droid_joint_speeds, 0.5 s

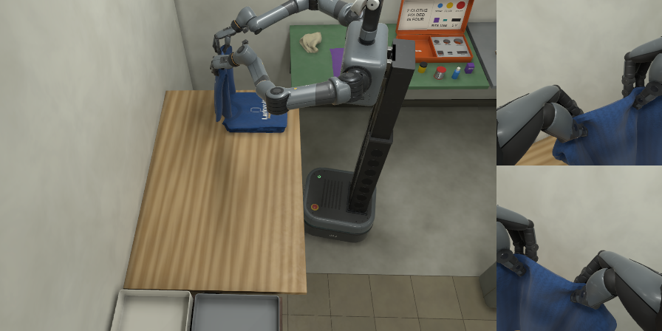R joints 65 59 -65 92 63 -35 50, 731 -125 400, 15 36 -92, 95 19 23, 2, tips 16 34 125, 24 51 125, 6 54 125, -13 47 121. L joints 81 45 -85 95 34 -57 106, 707 -7 398, 27 -28 -92, -96 -19 -22, 3, tips 16 -34 125, 24 -54 126, 6 -54 125, -13 -49 122. Torso joints 832. Base. Camera 167 1461 1758, 16 -56 -81, -97 -22 -5

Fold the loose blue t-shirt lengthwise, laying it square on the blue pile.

[0.15, -0.27, -0.03, -0.45, 0.19, 0.05, -0.26, 1.00, 0.000, 0.000, 0.000, 0.000, 0.000, 0.000, 0.000, 0.000, 0.000, 0.000, 0.000, 0.000, 0.02, -0.13, 0.02, -0.36, 0.07, 0.19, -0.17, 1.00, 0.000, 0.000, 0.000, 0.000, 0.000, 0.000, 0.000, 0.000, 0.000, 0.000, 0.000, 0.000, 0.014, 0.000, 0.000, 0.000]
